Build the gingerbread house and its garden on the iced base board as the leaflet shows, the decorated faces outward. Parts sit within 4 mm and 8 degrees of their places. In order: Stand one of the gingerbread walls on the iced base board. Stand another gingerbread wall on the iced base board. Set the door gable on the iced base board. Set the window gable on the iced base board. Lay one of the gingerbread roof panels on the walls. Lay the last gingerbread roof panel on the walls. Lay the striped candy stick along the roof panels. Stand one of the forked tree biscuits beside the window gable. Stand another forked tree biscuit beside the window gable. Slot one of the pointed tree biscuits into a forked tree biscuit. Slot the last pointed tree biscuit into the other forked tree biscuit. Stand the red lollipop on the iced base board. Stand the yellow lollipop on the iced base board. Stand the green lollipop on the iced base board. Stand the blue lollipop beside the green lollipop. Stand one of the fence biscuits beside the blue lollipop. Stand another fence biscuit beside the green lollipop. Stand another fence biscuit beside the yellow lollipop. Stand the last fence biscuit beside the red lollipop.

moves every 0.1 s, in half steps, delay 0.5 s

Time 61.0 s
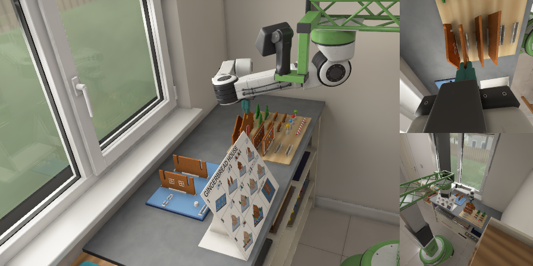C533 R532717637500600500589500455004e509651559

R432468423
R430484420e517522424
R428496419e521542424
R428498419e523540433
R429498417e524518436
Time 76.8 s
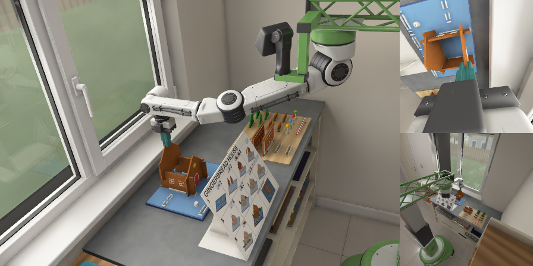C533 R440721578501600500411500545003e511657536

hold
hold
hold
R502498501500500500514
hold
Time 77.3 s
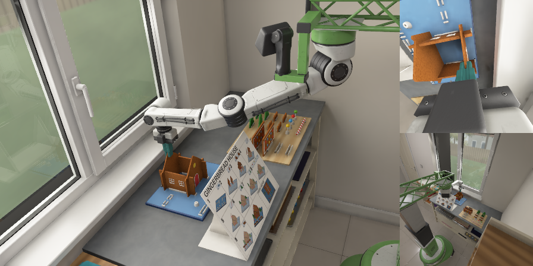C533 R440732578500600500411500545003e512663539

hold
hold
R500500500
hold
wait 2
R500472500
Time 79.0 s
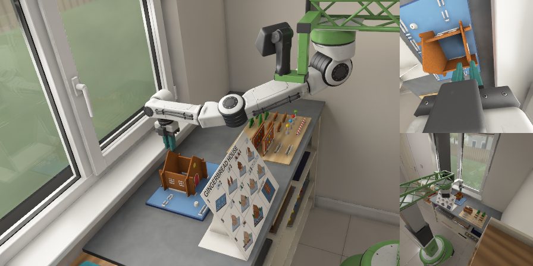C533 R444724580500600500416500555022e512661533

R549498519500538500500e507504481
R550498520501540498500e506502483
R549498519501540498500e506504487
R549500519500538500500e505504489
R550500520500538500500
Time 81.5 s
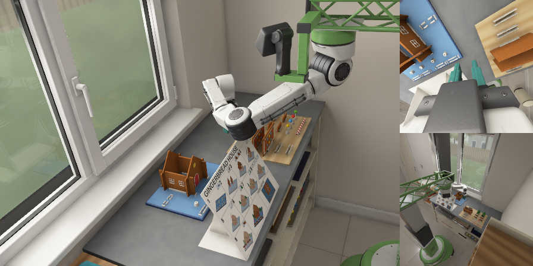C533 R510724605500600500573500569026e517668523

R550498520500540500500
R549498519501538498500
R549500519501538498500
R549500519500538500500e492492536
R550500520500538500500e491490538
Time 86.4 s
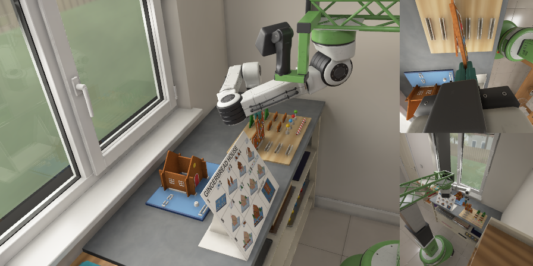C533 R540716614512599497597488478006e512661534

R430500460501466483500e517506459
R430498460503466484500e515502463
R430496460505466485500
R430498462505466485500
R430498462508466484500
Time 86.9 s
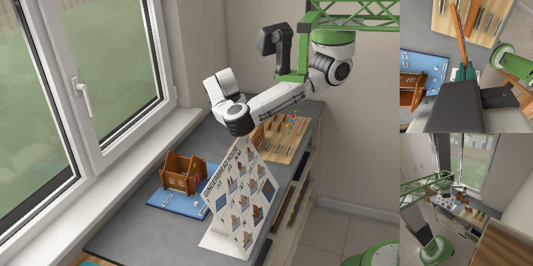C533 R521716603528596503595472510006e518665518

R428498461508464484500
R428498461509464486500
R427496463511466487500e503500493
R426496465511466487500
R426496465511464487500
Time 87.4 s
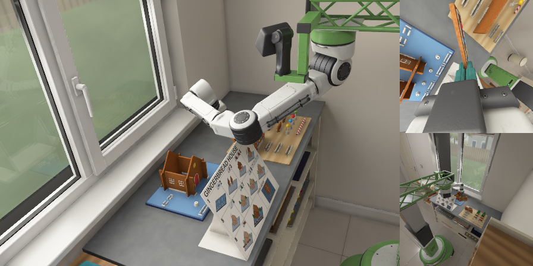C533 R504715593539591516584458535006e521666512

R427498463512464488500
R427498463513466491500
R428500465513468491500
R432506470512470493500
R450526479509476495500
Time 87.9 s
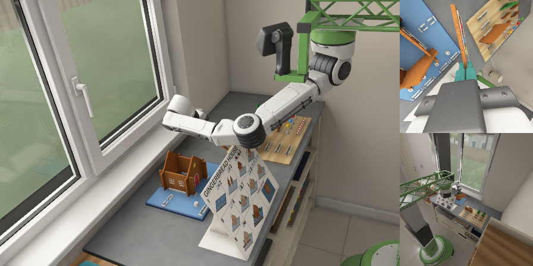C533 R484714583543583537562444554006e523668509

R469544485505484498500
R487544494
R496532500
R500518500
hold
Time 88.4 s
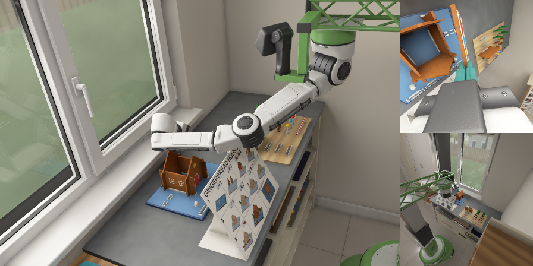C533 R465715574536573559537431562006e522669512

R502500501
hold
hold
hold
R501500498502496501500e506498487
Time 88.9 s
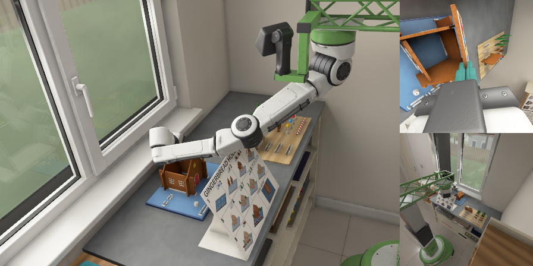C533 R461724572532571563532429563006e522672516

R500502496505492507500
R498504495505490509500
R501508498
R500508500
R500508500502500501500
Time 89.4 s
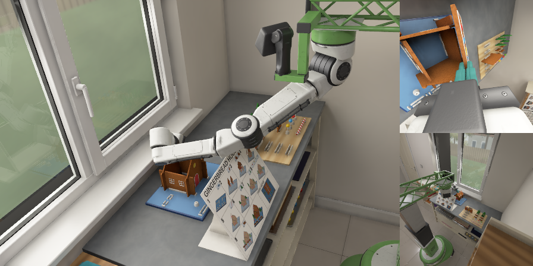C533 R461724572531571563532430563006e522672515

R500504500
hold
hold
R500500500500500500512
hold
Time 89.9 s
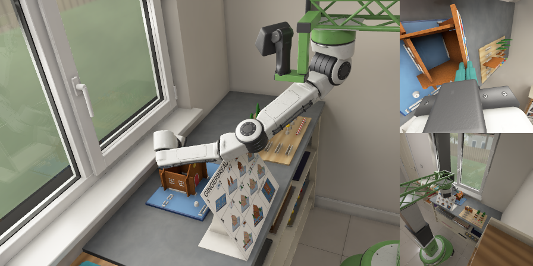C533 R461726571526571566532429563006e525675512

hold
R502498501
hold
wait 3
R497490492
R494480484
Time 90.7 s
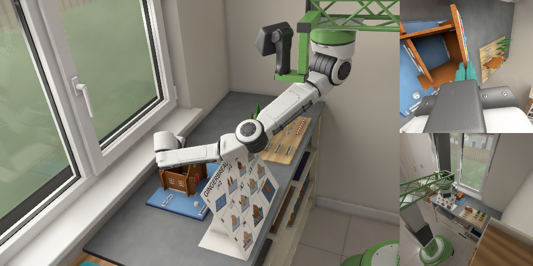C533 R461727571526571566532429563010e525675512

R493472481
R498470486498502499500
R513468500495508502500
R530472516492516503508
R548486530491524505500
R559496539488530507500e503494490
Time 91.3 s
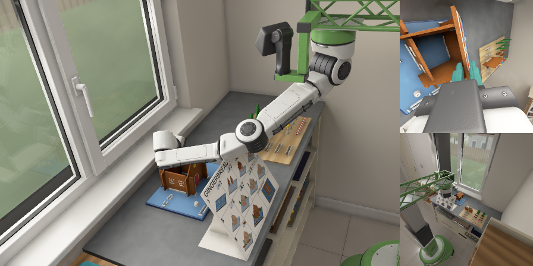C533 R460725570526570566532429563018e525674511

R566500543487534509500e499492493
R566502543487534509500e496492500
R564502542487534509500
R563502544487534509500
R563502544489534510500
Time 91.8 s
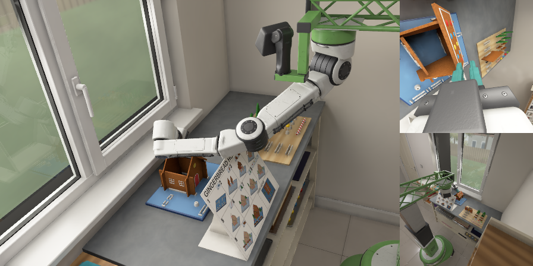C533 R467718572532575558543434562019e525671508

R562502543489534513500
R562500543491534514500e487488514
R562500543491532514500e483484516
R562500543491532514500
R561500545494534513500
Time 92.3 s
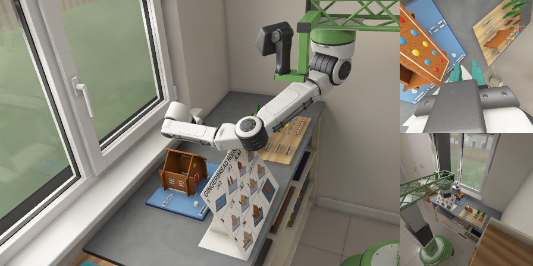C533 R483719583539584538564446554026e524670508

R559500544493534514500
R559500544495534515500
R561500545495534515500e479484539
R560500546497532516500
R558500546498532514500
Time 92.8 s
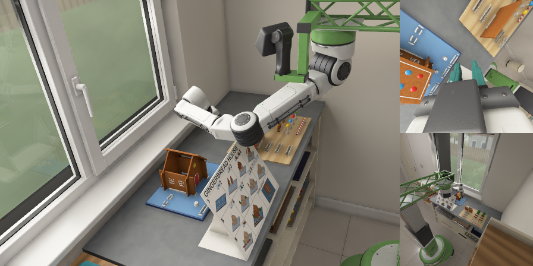C533 R501719595536592517586461532026e520667514

R558500546499534515500
R557500547499534515500
R557500547501532516500
R557506547503532517500e486486562
R557512547503534517500
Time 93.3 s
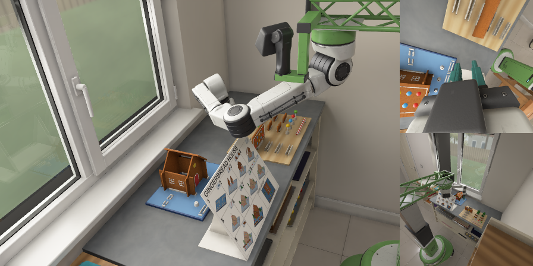C533 R515720606526596504596474508026e516664523

R555532546502532514500
R553552543503528512500
R540568532504522511500
R525572521504514506500
R513556511503508504500
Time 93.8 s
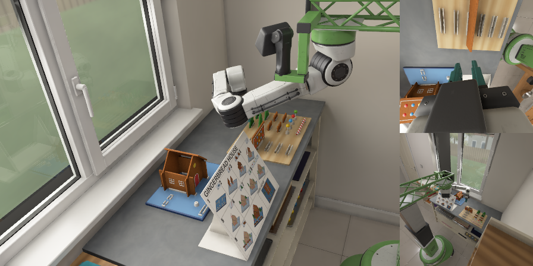C533 R531720619512599498597488478026e512662538

R503536504
R500516500
hold
hold
R500516500
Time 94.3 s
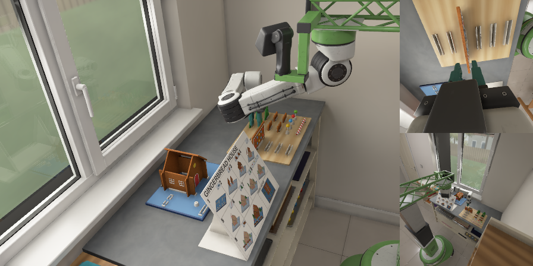C533 R543735628501600499590499456026e513667552

R500532500
R500534500e504510500
R498526499
R500514500
hold
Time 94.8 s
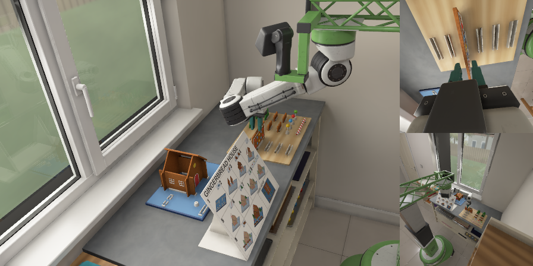C533 R543740629500600500589500455026e514670552

hold
R500498500500500500474
hold
hold
hold
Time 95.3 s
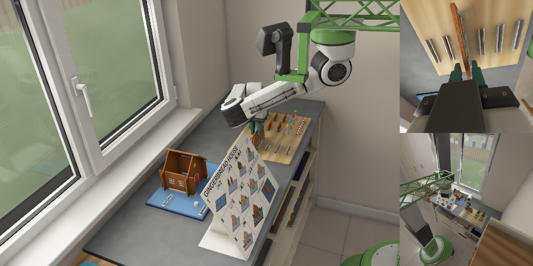C533 R543747629500600500589500455026e515673552

hold
hold
hold
hold
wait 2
R500478500
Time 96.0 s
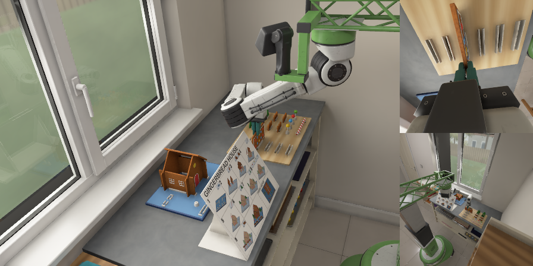C533 R543746629500600500589500455007e515673552

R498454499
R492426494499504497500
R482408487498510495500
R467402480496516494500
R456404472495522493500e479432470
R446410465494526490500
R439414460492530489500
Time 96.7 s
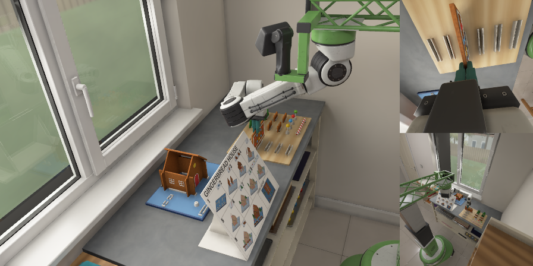C533 R543742629500600500589500455006e514670552

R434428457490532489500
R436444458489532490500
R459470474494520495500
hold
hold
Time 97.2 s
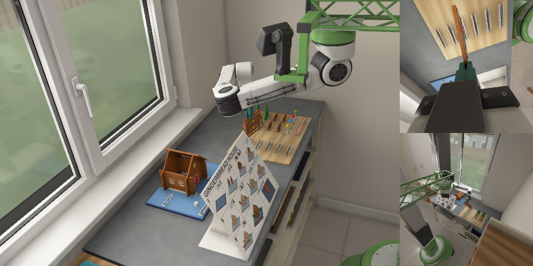C533 R533717623506600496580493441000e509655545

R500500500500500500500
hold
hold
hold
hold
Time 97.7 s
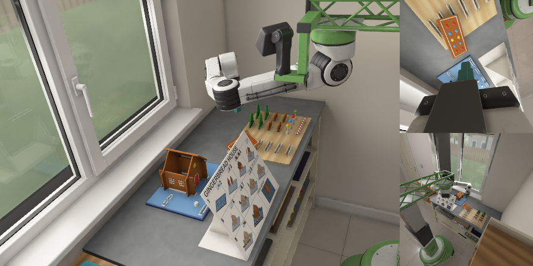C533 R521705615511599488565484426000e508647539

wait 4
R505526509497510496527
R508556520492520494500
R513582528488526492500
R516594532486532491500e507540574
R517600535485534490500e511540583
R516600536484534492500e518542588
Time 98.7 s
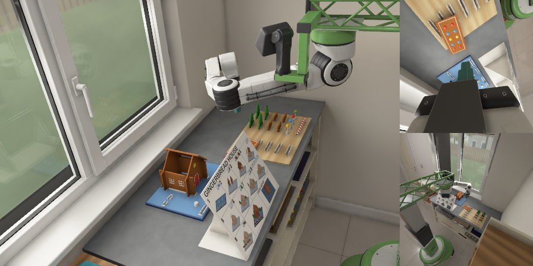C533 R521705615511599488565484426000e508647539

R514596536486536493500e524542589
R512584535485536495500e528536589
R511562536484534497500e530524590
R511540536484534497500e532512591
R511518536483536499500
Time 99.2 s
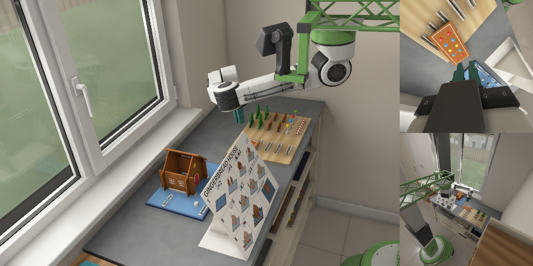C533 R524727622514596474544471415019e510657556

R512504535482536500500
R511498536484534501500
R509496537484534501500
R509496537483534503500
R509496537483536503500
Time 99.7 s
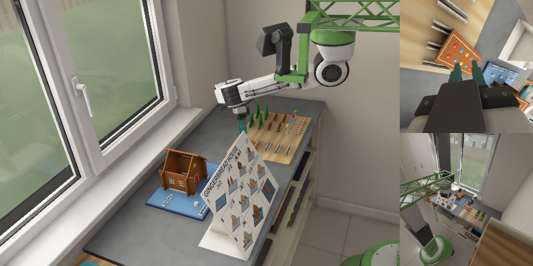C533 R527746632507589456513455412027e518665580

R507496537482536505500
R507500537484532506500
R506516529488526506500
R504534520491518505500
R502538510496510503500
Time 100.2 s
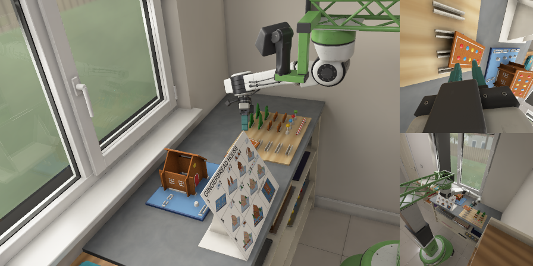C533 R531747642488580441483440422027e531664605

R501532503
R498518499
R502506501500500500500
R502500501
hold
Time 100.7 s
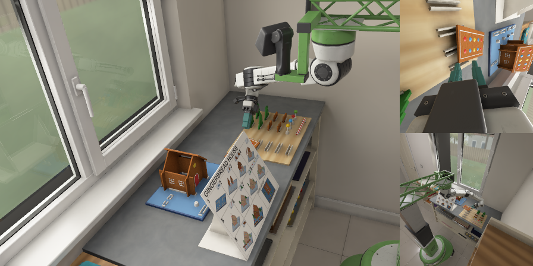C533 R532750650471572437469431435027e543666615

hold
hold
R493516483
R486532469500498500500
R486532469
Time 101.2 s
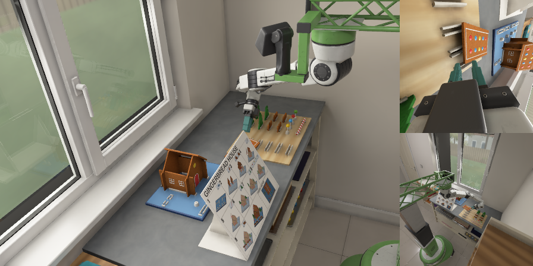C533 R532754650470572437468430436027e546669617

R490522480
R494518484
R495514487e497502496
R495500491
R495486496
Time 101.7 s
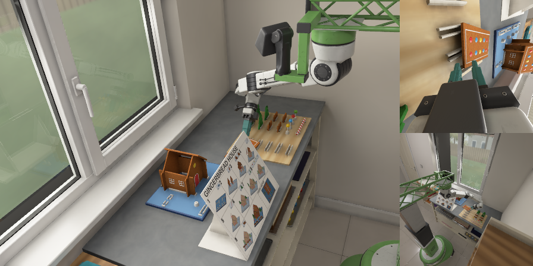C533 R530759646471572437469430435027e545671614

R496480494
R497476492
R495470491
R494466488
R495464487
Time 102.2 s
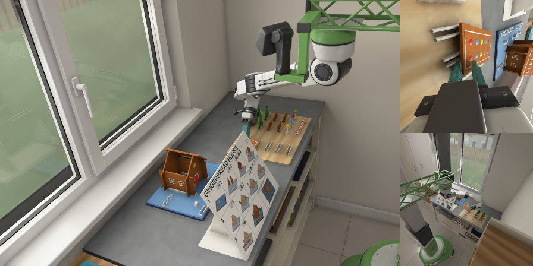C533 R528762643470572437469430435027e543672612

R493464486
R493464483
R491466482
R491466482e475472483
R492468480498500499500
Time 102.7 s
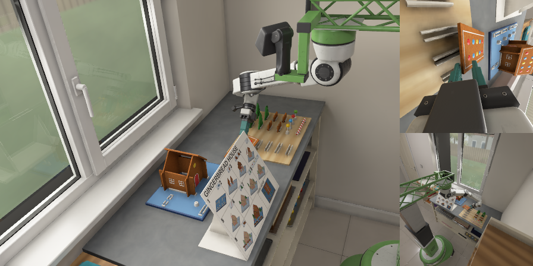C533 R527754640470572437469430435027e537668609

R490470480
R492474480
R494482488
hold
hold
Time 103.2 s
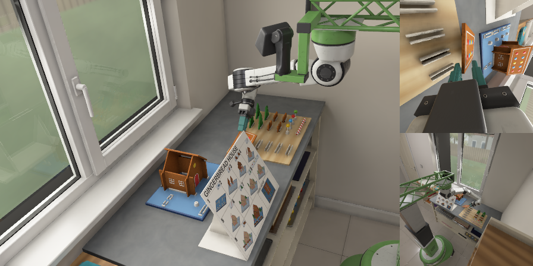C533 R525744635470572437469430435027e528660602

R501500498500500500473
hold
R500500500
hold
hold
hold
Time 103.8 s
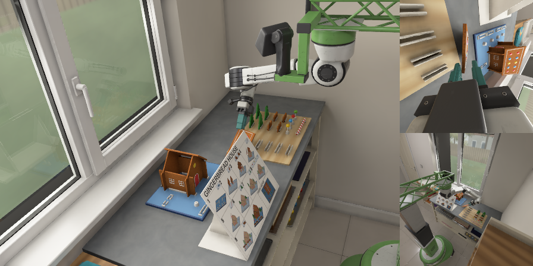C533 R523741633471572437468430436027e525658600

hold
hold
hold
hold
R502470501e492466503
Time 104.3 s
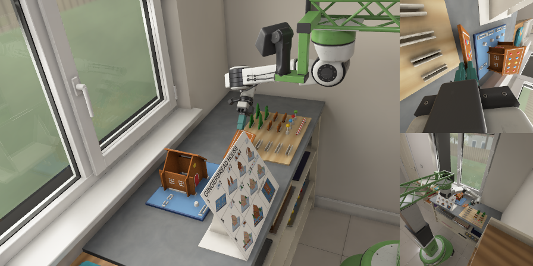C533 R523741632471572437468430436007e525658599

R502440501503498499500e485440499
R509420500505494503500e482424496
R518424500508490506500e484428492
R529446500513486511500
R536472499515484514500
R540490499517482515500
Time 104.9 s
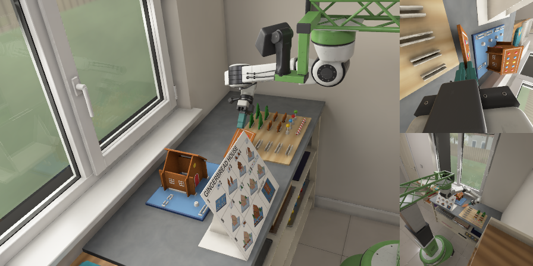C533 R523737633470572437468430436006e525655600

R539496501518480518500
R538500500517480519500
R539500501515480520500
R540500499513480519500e510498516
R540500499513482519500e515484525
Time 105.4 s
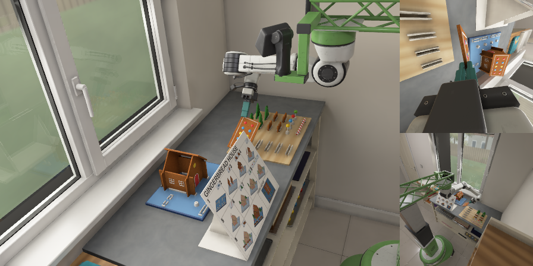C533 R531723633471577443484438423006e521641597

R538498498512482521500e518474531
R538498498511480523500e519486529
R538496498508480524500e521496530
R538498498508480524500e523504531
R538498498506482525500
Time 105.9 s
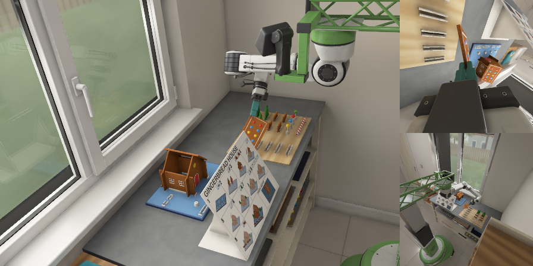C533 R540723633467579448507448415006e521641599

R538494498506482525500e534496541
R539498497503480526500e540490546
R539496497501480525500e538498540
R539496497501480525500e539508539
R537496496500480527500
